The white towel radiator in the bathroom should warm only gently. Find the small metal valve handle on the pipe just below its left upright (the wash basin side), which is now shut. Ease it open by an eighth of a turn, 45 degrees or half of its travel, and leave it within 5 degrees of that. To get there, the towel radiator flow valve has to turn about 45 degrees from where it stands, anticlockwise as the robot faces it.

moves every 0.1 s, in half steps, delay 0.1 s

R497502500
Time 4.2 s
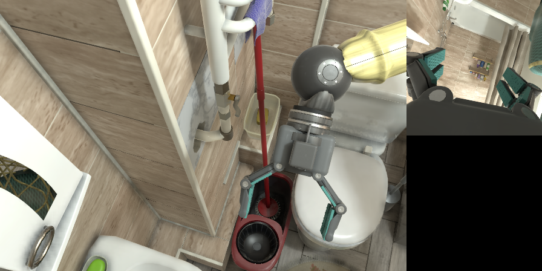C564 R515652284472546416596504471112e643625358

R496504501
R500508506503500500500
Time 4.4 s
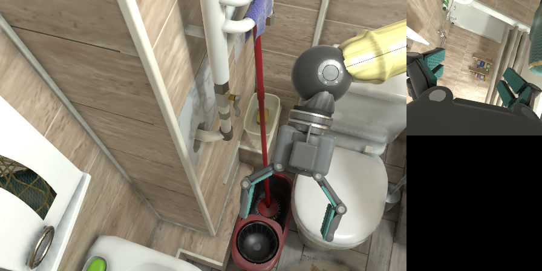C564 R515652284472546416595504471112e643625358

R502512511507502502500e544512514
R507518520510502502500e551518522
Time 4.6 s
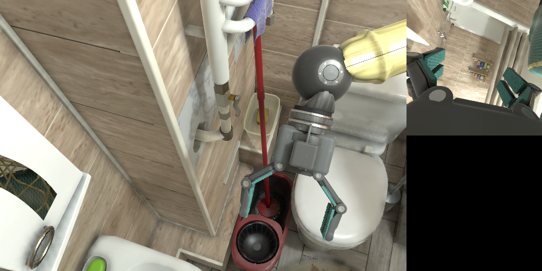C564 R515653285471548417595506470112e644625359

R511524531514502504500e555520524
R513528539518504505500e564522524
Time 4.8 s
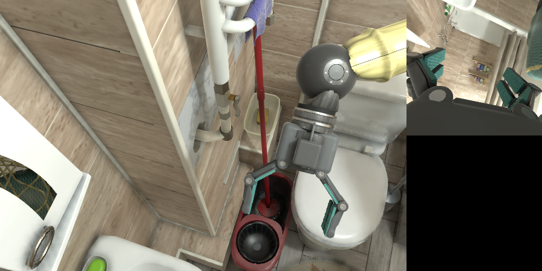C564 R517655288470551420595509470112e646626361

R515532545521504509500e568526526
R518536551523506509500e572530528
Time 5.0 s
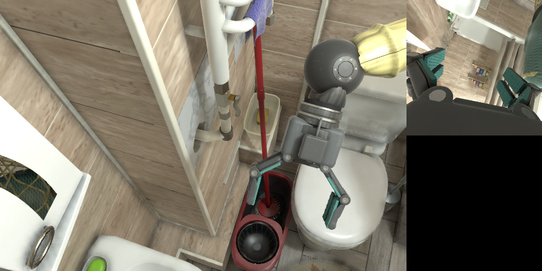C564 R518658291467555423594512469112e648627362

R516540558526508509500e576532527
R515540563529508509500e579536527
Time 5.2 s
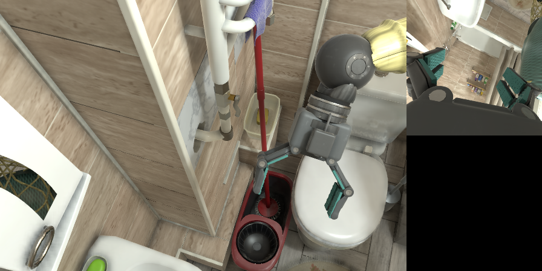C564 R521663299462562431592520468112e655631365

R517538568532508512500e583538526
R516534573532510512500e588540524
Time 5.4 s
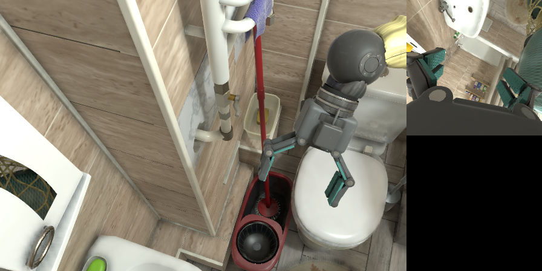C564 R524667307457567440590528468112e660635368

R516532576532512512500e588542522
R513526576532512515500e588544522
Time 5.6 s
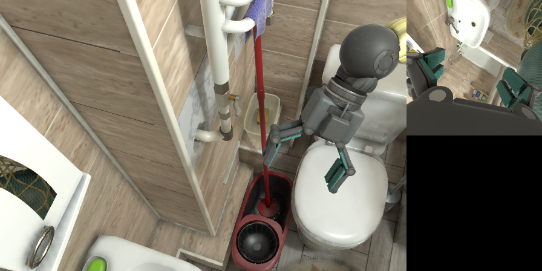C564 R526670315451571450587537468112e665638370

R515522575530512516500e588546519
R513518573529512515500e585546516
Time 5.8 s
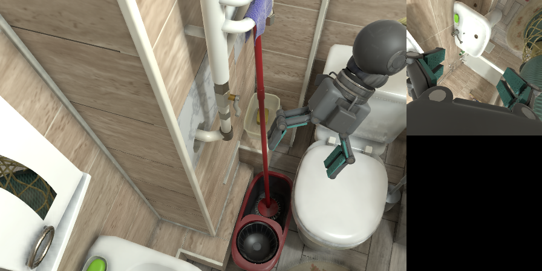C564 R528672324445573460583546468112e671642372

R514516568527512513500e581544511
R511510562526512512500e577542510
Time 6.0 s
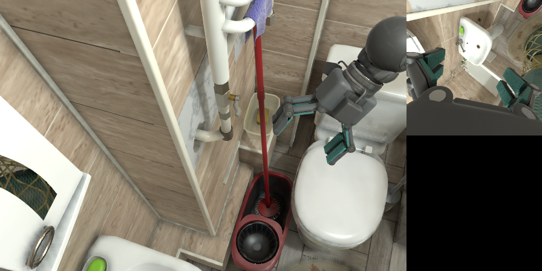C564 R530674331439573470579553470112e676645373

R509506553523510512500e573540508
R508504546519510510500e571538505
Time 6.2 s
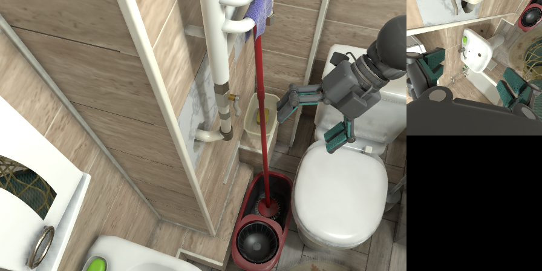C564 R531674338435573479575559472112e679648374

R506504537515508508500e566536503
R504504529511506506500e561532503
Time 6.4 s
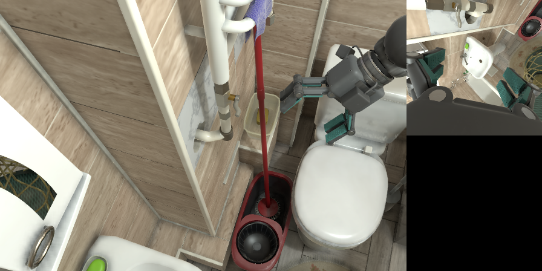C564 R532674342432571485572564473112e682650374

R503502519508504503500e552528502
R499502508504502502500
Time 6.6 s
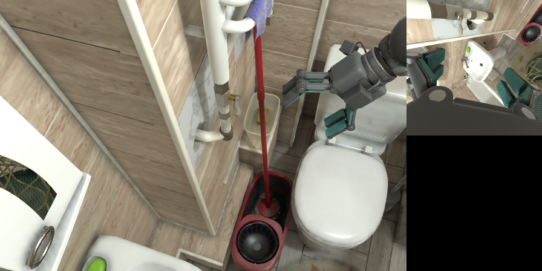C564 R533674344430571488571566474112e684650374

R497502503
hold
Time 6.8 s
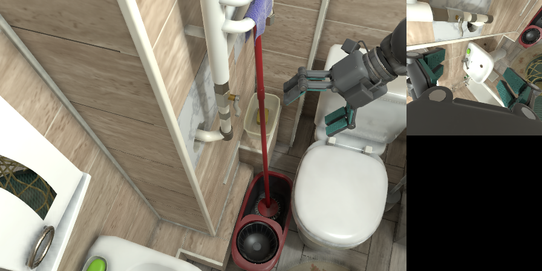C564 R533674345430570489571566474112e684651374

hold
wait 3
R496504498
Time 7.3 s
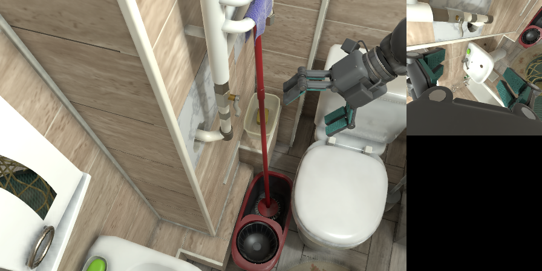C564 R533674345430570489571566474112e684651374

hold
R494502500
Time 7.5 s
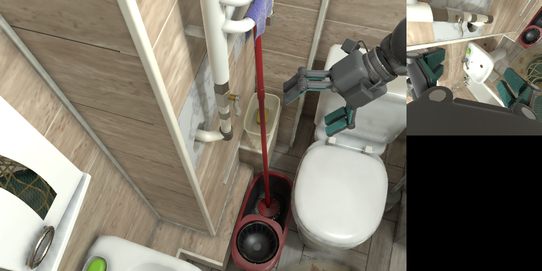C564 R533674345430570489571566474112e684651374

hold
hold
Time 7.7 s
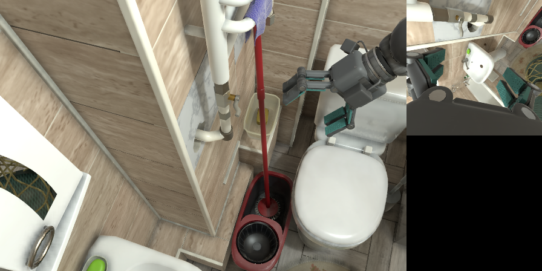C564 R533674345430571489571566474112e684651374

R481506506500500500460
R462510512500500500460
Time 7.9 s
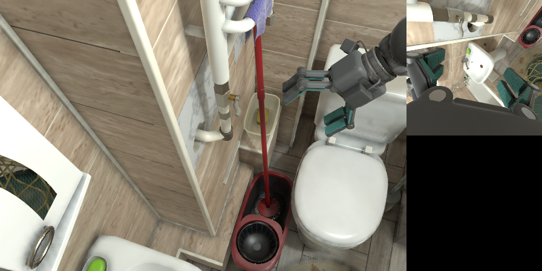C564 R532674345430570489570566474112e683650375

R439518516500500500460
R425524518500500500460e476518515
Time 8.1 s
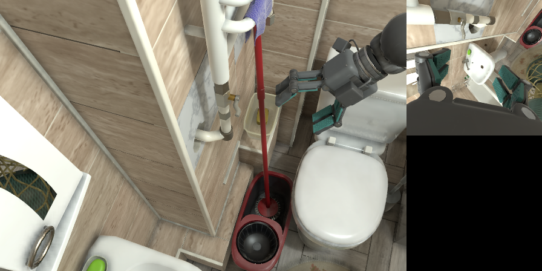C564 R526676347430570489571566474073e677650376

R419528517502500499466e470520518
R421534516e472520516
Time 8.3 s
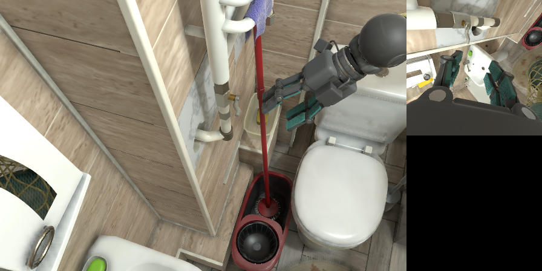C564 R517679349431571489571565475046e669650377

R428538512e475520514
R436540508e481520514
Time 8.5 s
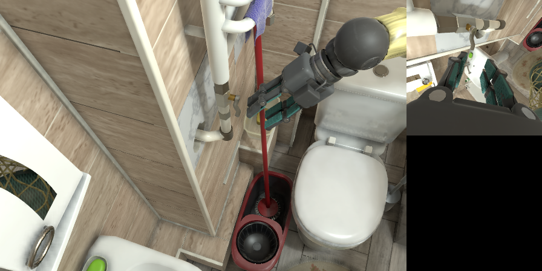C564 R509683350431571489571565475040e662651378

R447538503e489518512
R457534500e499516508
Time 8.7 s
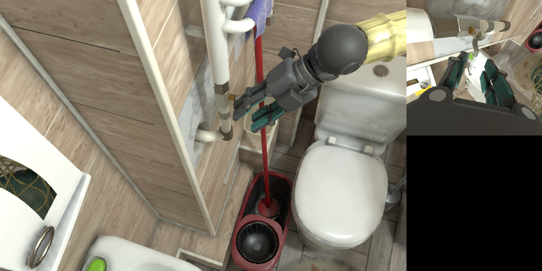C564 R503687351431571489571565475040e656651379

R472526498e512514508
R482516497e522512507
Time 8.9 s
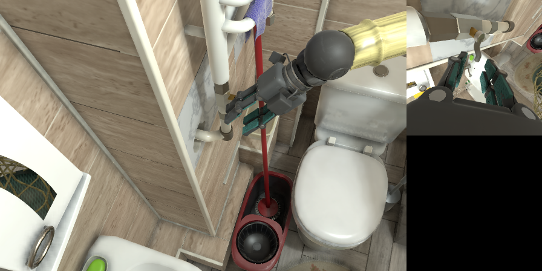C564 R500690351431571489571565475040e653652379

R490508498
hold
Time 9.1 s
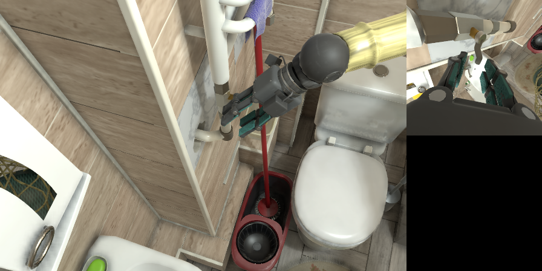C564 R499691351430571489571566475040e652652379

R499502498
hold
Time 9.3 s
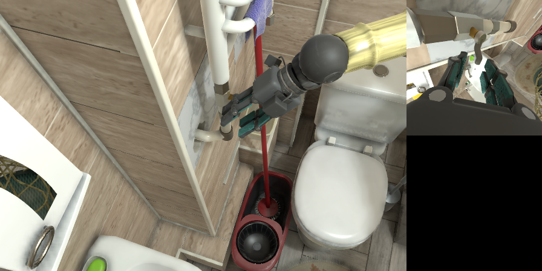C564 R499690351430571489571566475040e652652379

R497502500500500500460
hold
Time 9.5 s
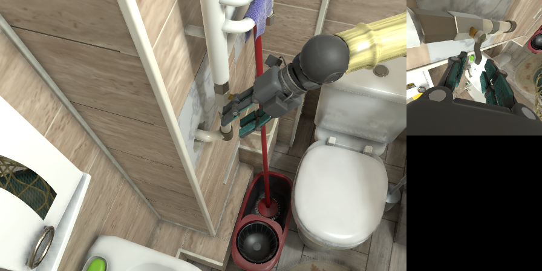C564 R499690351430571489571566475039e652652379

hold
hold
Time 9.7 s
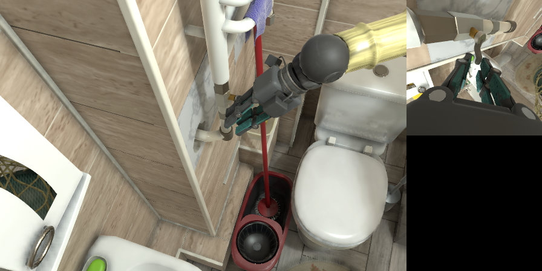C564 R499691351430571489571566475012e652652379

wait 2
R496502498
R496506498507500499500
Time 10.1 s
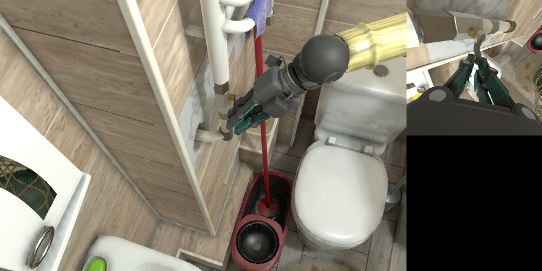C564 R499691351430571489571566475011e652652380

R497510497516500494500
R499518498525502492500
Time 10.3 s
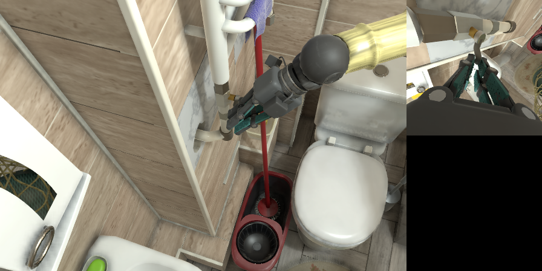C564 R499691351431572492571566478011e651649378

R497522500531502489500e517462477
R498524501532500485500e512464477
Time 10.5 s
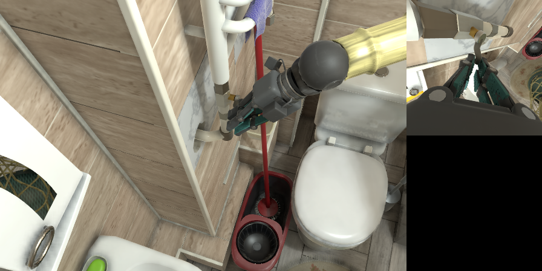C564 R499692350433574500573566484011e649643374

R500524503532500485500e509462474
R501524504532500485500
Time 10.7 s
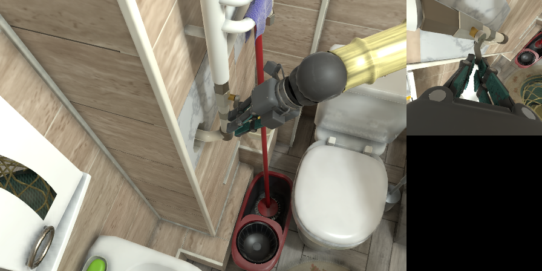C564 R499694350437577510577564493011e646638370

R501524507532500485500
R502524509532500485500
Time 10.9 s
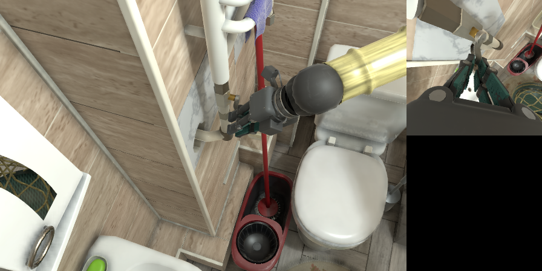C564 R499696351440578520580561501011e643633366

R502524509534500487500e503466470
R502524511534500487500e502470472
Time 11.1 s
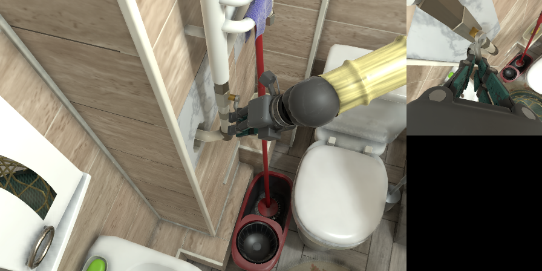C564 R500698351444577530582556509011e640628361

R503522513531502487500
R503518513525502489500
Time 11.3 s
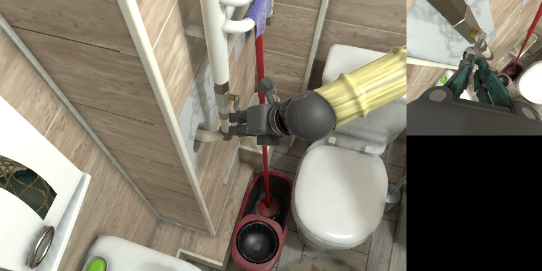C564 R500699352448575540585551516011e637624357

R502514511516502491500
R502510509509502495500
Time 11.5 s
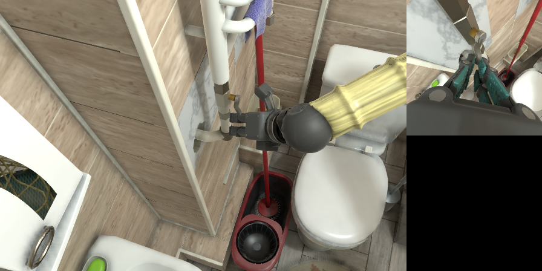C564 R500700353450573547586546520011e635622354

hold
hold
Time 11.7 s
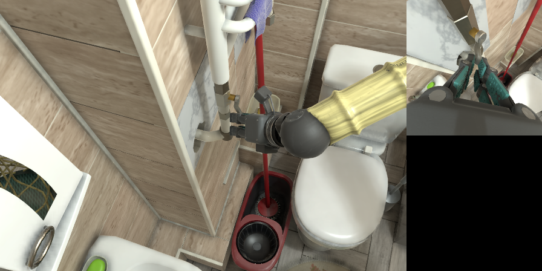C564 R500701353451572549587545521011e634621354

R501506507499502498540
R501506507499502498540
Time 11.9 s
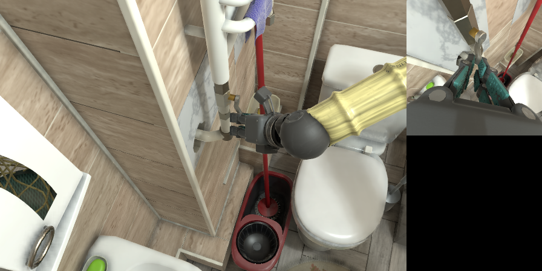C564 R500701353451572549587545521011e634621354

R500506506499502498540
R497504503497500500531
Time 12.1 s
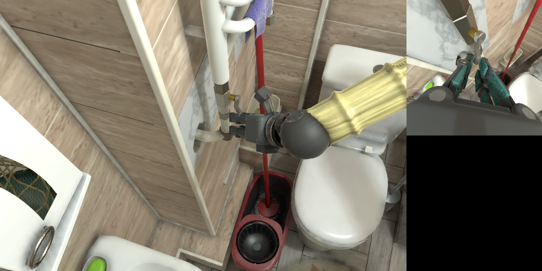C564 R501701354452572549587544521037e634621354

hold
hold
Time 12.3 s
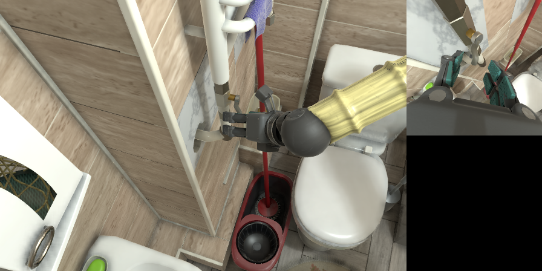C564 R501701354451573548587545521056e634622354

R496500495
R507488486
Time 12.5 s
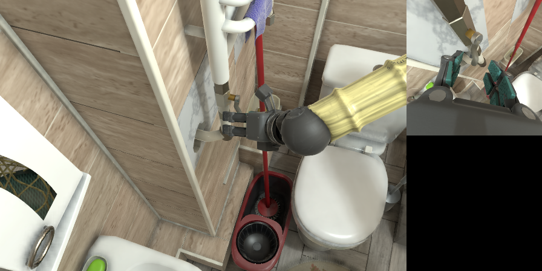C564 R501701354451573548587545520056e634622354

R522470476e560486496
R537446463e576478490
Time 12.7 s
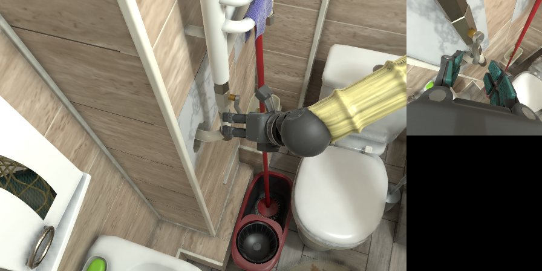C564 R502699352451573548587544521056e637620352

R547430454e586474480
R547426451e588474476
